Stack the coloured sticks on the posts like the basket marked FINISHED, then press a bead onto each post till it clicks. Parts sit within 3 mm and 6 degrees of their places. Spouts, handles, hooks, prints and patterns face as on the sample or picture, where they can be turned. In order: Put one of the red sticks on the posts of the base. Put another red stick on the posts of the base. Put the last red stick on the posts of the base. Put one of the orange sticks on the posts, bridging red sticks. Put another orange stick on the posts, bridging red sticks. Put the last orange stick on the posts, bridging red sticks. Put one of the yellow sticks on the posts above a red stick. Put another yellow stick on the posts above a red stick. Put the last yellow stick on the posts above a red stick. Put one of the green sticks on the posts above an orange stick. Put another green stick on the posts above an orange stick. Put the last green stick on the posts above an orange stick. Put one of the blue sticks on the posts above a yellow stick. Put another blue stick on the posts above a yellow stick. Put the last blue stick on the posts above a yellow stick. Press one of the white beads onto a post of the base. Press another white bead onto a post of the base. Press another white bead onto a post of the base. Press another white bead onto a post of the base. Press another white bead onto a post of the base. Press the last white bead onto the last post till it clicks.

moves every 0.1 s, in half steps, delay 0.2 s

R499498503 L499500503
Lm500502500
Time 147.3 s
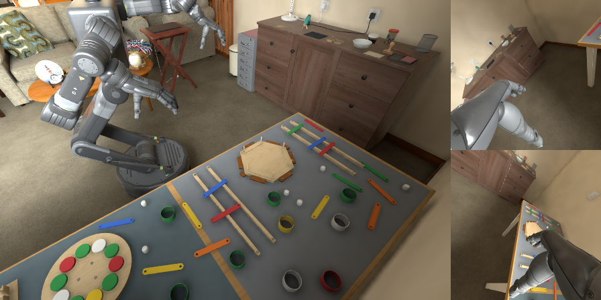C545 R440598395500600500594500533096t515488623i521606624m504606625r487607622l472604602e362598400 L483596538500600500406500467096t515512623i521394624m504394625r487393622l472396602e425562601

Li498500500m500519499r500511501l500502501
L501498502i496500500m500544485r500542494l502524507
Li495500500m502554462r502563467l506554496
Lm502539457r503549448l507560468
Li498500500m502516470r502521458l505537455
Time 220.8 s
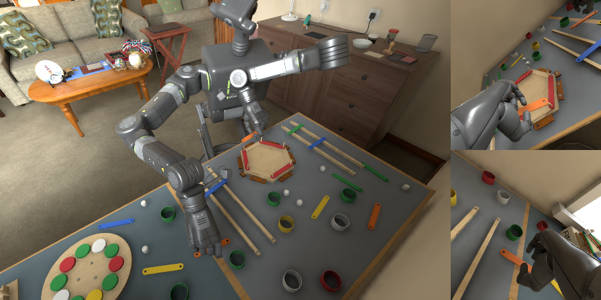C545 R485651310500600500538500407013t517527606i517566608m507544574r490540566l479539559e421613389 L523639409499600500443500582005t516468607i518441607m506455564r490458557l478459552e583567424

R501536502 L504498502494494513500t501496497i501503499
R501530502 L504498502494494513500
R501520502 L504498502494496513500
R501512502 L504498502494496513500
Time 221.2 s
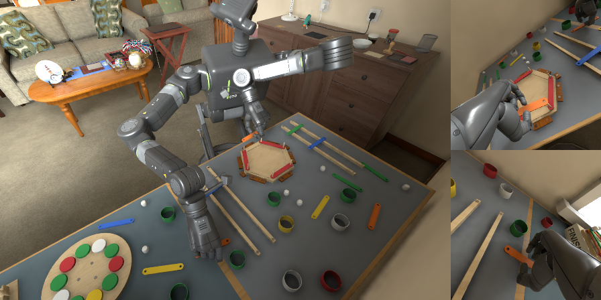C545 R485659310500600500538500408013t517527606i517566608m507544574r490540566l479539559e421617389 L523639409491600496440498580004t517467607i519441608m506455564r490458557l478459552e587568424

L504498502495496515500
L502500503496496512500
Ri500501501 L501498502497496509500
L501498502
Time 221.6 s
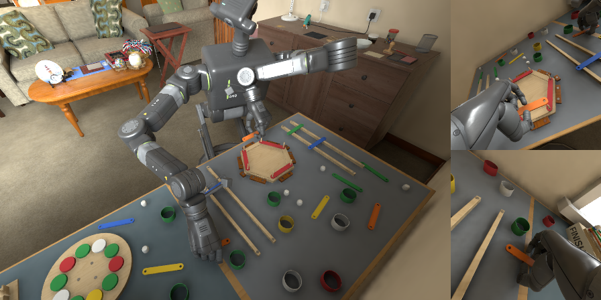C545 R485660310500600500538500407013t517527606i517566607m507544574r490540566l479539559e421617390 L523639409482598493438495579004t517467606i519440608m506455564r490458557l478459552e591569425

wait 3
Ri499502501
hold
Rt500501500
Rt501501500
hold
Ri499502502
hold
Rt500505500i500496501 L501504502499500498500
L499514503496500498500
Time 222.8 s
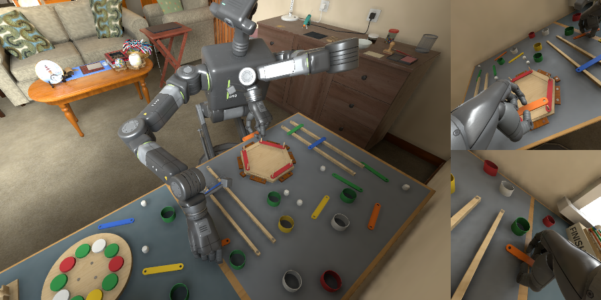C545 R485660310500600500538500408012t518528606i517566607m507544574r490540566l479539559e421617390 L523639409481598492438494578004t517467606i519440608m506455564r490458557l478459552e591570425

Ri501495500 L501526504495500496500
Rt500502500i501495500 L501532504494498494500
Ri501495500 L501530504494498494500
Rt500502500i500496500 L499526503
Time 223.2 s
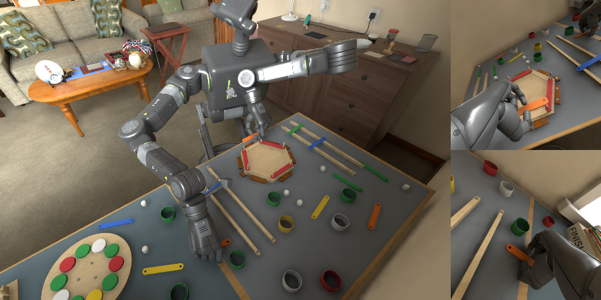C545 R485660309500600500538500407006t518532606i518563607m507544574r490540566l479539559e422617389 L523643409483598490438497578004t517467606i519440608m506455564r490458557l478459552e588571423

Rt500498500i499500500 L501518502499500498500
Rt500500499i500498499m500500499r500500499l500500499 L501516502
Rt501502498i501497498m500500497r500500497l500500497 L501510502
Ri501496499l501500497
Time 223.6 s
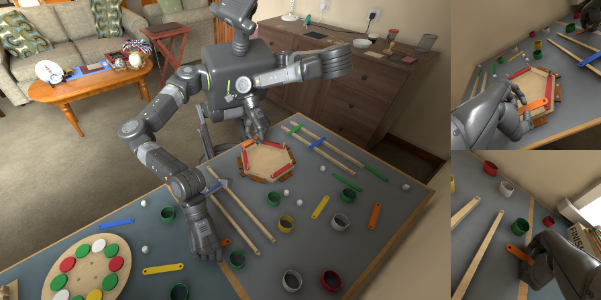C545 R485660309500600500538500407005t517532606i518561607m507544574r490540566l479539559e422617390 L523648409485598488437500578004t517467606i519440608m506455564r490458557l478459552e586573421

Rm500500497r500500497
Rm500500497r500500497l501501498
Rt499503499m500500497l500500498
Rm500500497r500500497l500500498
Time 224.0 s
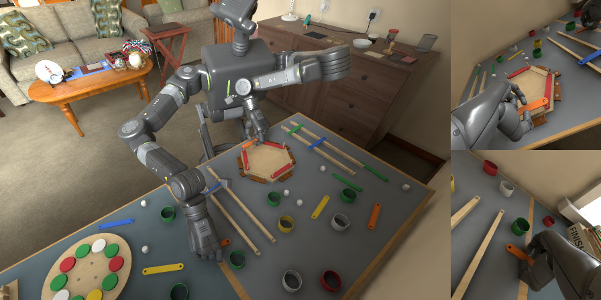C545 R485660309500600500538500407004t518533605i519560607m507544570r490540563l479539556e421617390 L523649409485598488437500578004t517467606i519440608m506455564r490458557l478459552e585574421

hold
Rm500500497r500501498l500501498
hold
L501500502e497494502
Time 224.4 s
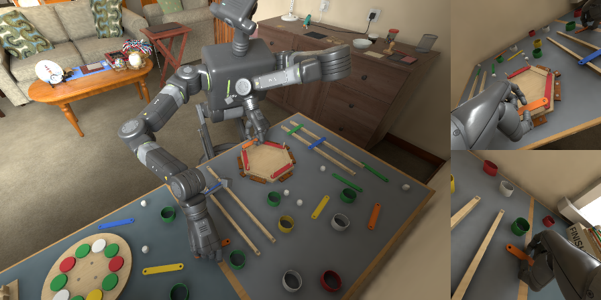C545 R485660309500600500538500407004t518533606i519560607m507544566r491540559l479540553e421617390 L523649409485598488437500578004t517467606i519440608m506455564r490458557l478459552e586574421

Rm500501499r499501499l500501499 L501506502502500499500
L499514503502500496500
L499520503504500495500
L500520500506500494500
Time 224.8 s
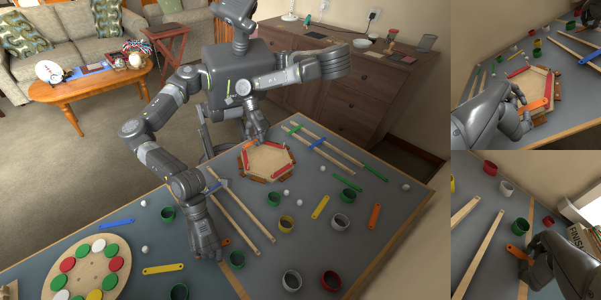C545 R485660309500600500538500407004t518533606i519560607m507545564r490542558l479541552e422617390 L523650409486598489437500578004t517467606i519440608m506455564r490458557l478459552e585573421

L501516502504500495500
L501512502502500496500t501498499i500503498
L501506502t500499500i500501500
Lt500501500i500499500
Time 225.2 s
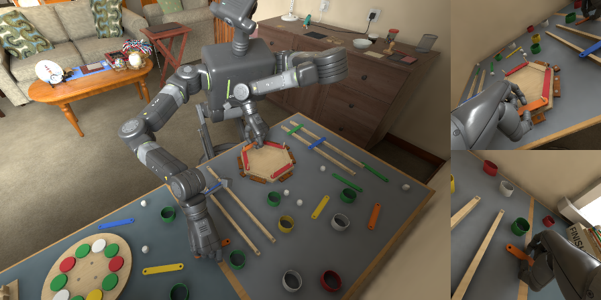C545 R485660309500600500538500407004t518533606i519560607m507545564r490542558l478541552e422617390 L523654409490599491437500578004t517467606i519440608m506455564r490458557l478459552e582576419

Lt500502500i500498500
Lt500503500i500497500
Lt500505501i499494500m500501504r500501504l500500502
Lt500504500m500501507l500501503
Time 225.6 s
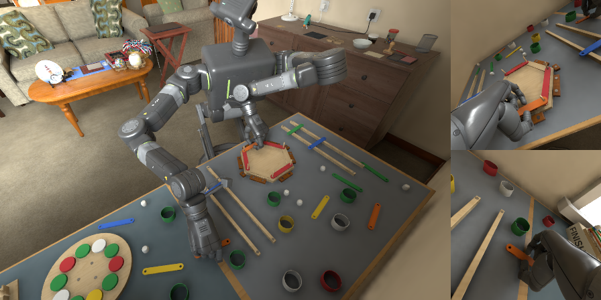C545 R485660309500600500538500407004t518533606i519560607m507545564r490542558l478541552e422617390 L523654409490599491437500578007t517469606i519438608m506455564r490458557l478459552e582576419

Lm500501507l500501503
Lm500500505r500500502l501503504
Lm500500503r500500502l501502503
Lm500500502r500500502l500501504
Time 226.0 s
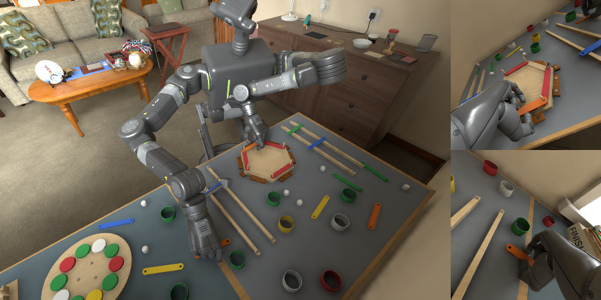C545 R485660309500600500538500407004t518533606i519560607m507545564r490542558l478541552e422617390 L523654409490599491437500578013t517473606i518434608m506456572r490459562l479461557e582576419

Lr500500502l500500502
Lr500500502
Lr500500502
L504492499
L510482493r500501501
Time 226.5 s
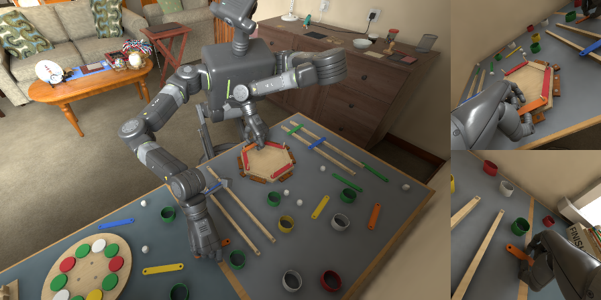C545 R485660309500600500538500407004t518533606i519560607m507545564r490542558l478541552e422617390 L523654409490599491437500578013t517473606i518434608m506456574r490459565l479462559e582576419

R501498504 L524472482500498500500r500501501
R501490504 L543468464502496499500
R502482503 L563470446
R501474502t500502500i500495498r500501499 L577474432501496497500e578488535
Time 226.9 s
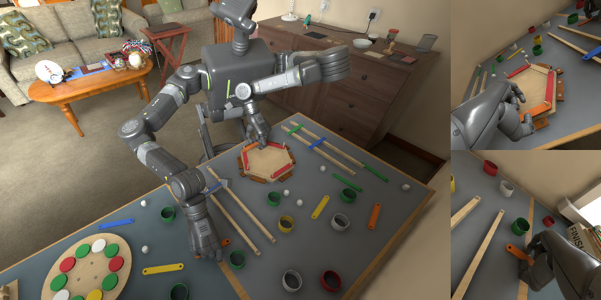C545 R485659310500600500538500407004t517533606i519560608m507545564r490542558l478541552e422617390 L529650404490599492436500577013t517473606i518434608m506456574r490460566l479462559e588574422

R507466507500498500500 L584478428502494496500
R513454520500494500500 L586480424502494496500
R530446538500486500500e494478499 L585484425502494496500
R547440557500476500500e494476499 L588488423501494497500
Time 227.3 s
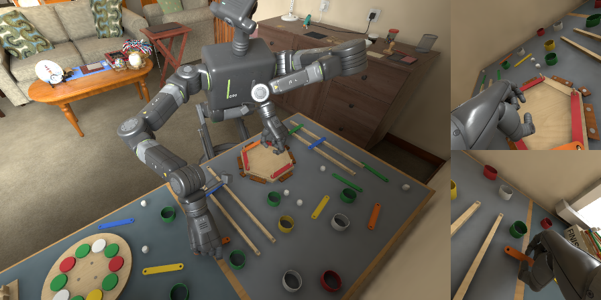C545 R486653312500600500540500408005t517532607i518559607m507545564r490543557l478541552e421615389 L545646390492600494433500575013t517473606i518434608m506456574r490460566l479462559e603572428

R564446575500468500500e497482499 L586490424501494497500
R572452587500464500500e502488499 L588490423501494497500
R574462590500462500500e507492496 L586494424501494497500
R574470590500462500500e512494492 L586496424501494497500
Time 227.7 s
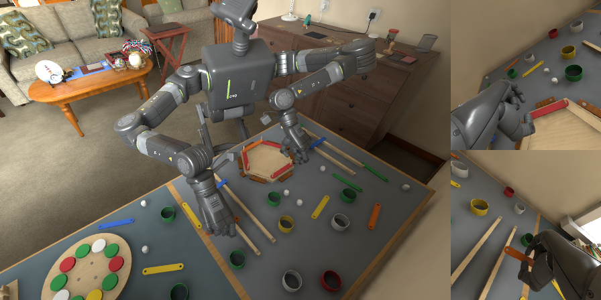C545 R497644324500600500556500417005t517532607i518559607m507545564r490543557l478541552e420611389 L559644377494600495431500572013t517473606i518434608m506456574r490460566l479462559e612574434

R577476591502462499500 L586498424503494498500
R578478592502460499500t501504497i501497498 L586496424503494498500e507512500
R578480592500460500500 L587498425501494497500
R576482594500460500500 L588500423501494497500
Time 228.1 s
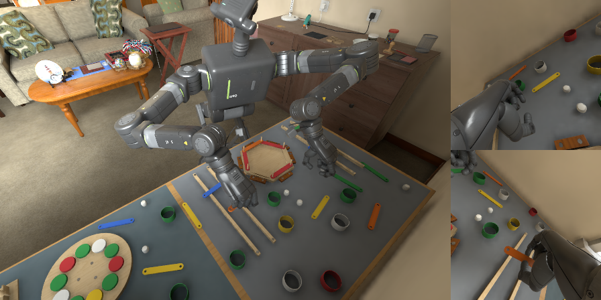C545 R511639341500600500575500434005t518532607i518559607m507545564r490543557l478541552e423610388 L576644362496600497428499569013t517473606i518434608m506456574r490460566l479462559e616577435

R576486594500462500500 L586502424501494497500
R578488592503462501500 L585504422501494497500
R578490592503462501500e552496480 L585508425501494497500e477530472
R578490592500460500500e557494481 L583512426502494496500e468532466
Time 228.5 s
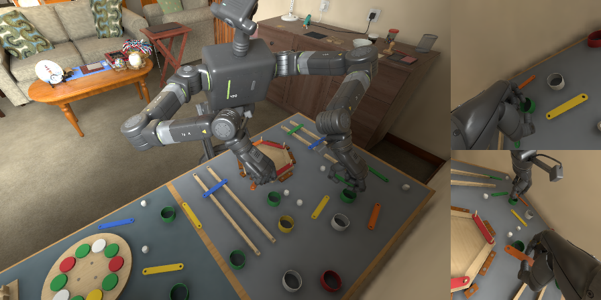C545 R527637360500600500591500458004t518533606i519560607m507545564r490543557l478541552e430610385 L595645345498600498425499566013t517473606i518434608m506456574r490460566l479462559e615582433

R577494595500460500500e561496484 L575514432e464534464
R576496594500460500500 L559518444501496497500
R575496592502462499500 L540520462
R574498590502462499500 L520518480499498498500
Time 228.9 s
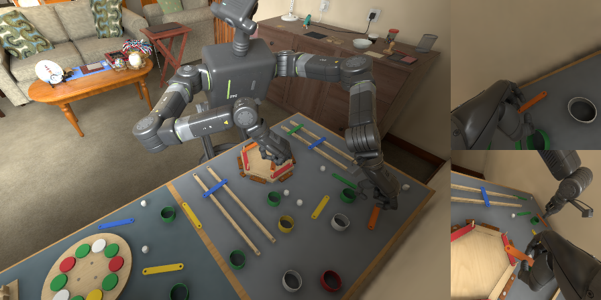C545 R542636378500600500599500483004t518533606i519560607m507545564r490543557l478541552e442609381 L609648332499600500423499564013t517473606i518434608m506456574r490460566l479462559e609588427

R568502585502466499500 L507512493
R556506571499470498500
R538510550499480498500
R519514526 L498498501
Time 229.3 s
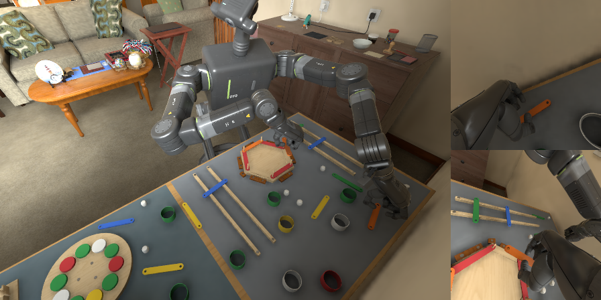C545 R554636391500600500600500503004t518533606i519560607m507545564r490543557l478541552e456610379 L611651330500600500423500564013t517473606i518434608m506456574r490460566l479462559e607591425

R506512508
hold
hold
R498498501500498500500
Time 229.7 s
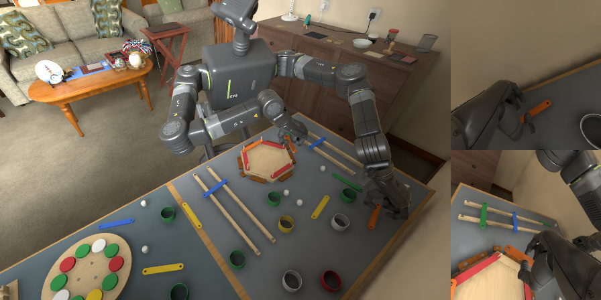C545 R556639395500600500600500507004t518533606i519560607m507545564r490543557l478541552e458612379 L611651330500600500423500564013t517473606i518434608m506456574r490460566l479462559e607591425

hold
hold
hold
hold
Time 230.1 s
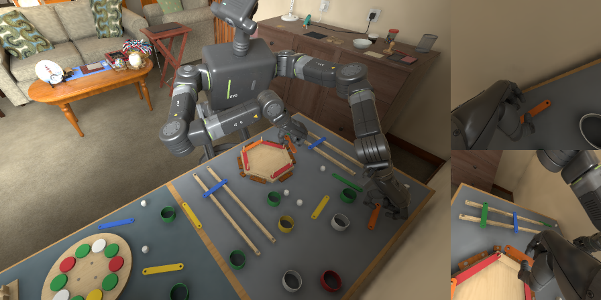C545 R556639394500600500600500508004t518533606i519560607m507545564r490543557l478541552e458612380 L611651330500600500423500564013t517473606i518434608m506456574r490460566l479462559e607591425

hold
hold
R498498501 L497496502
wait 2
R497508502504500499500 L498512504
R497520502510500501500 L499528506
R496528501516500502500 L501538504502498499500
R496530501518500502500e495522503 L499536503
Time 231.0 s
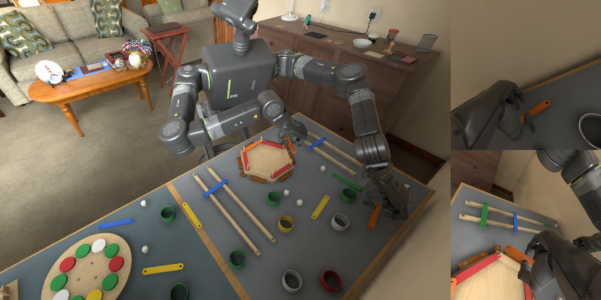C545 R556640395500600502600500508004t518533606i519560607m507545564r490543557l478541552e458614380 L610652330500600500423500564013t517473606i518434608m506456574r490460566l479462559e607593425

R497528502514498500500 L498528501
R497526502 L499522503
R499522503503500501500 L499510503
R498518501
